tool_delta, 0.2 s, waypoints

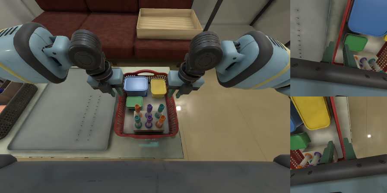R 126 360 215, -10 100 -1, 100 10 1, 26. L -122 359 222, 11 99 1, 99 -11 1, 24. Base. Head 0 60. Camera 467, 0 87 50, 100 0 0

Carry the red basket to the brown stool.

R499503524500500503499 L496500517 B500500500 E500500
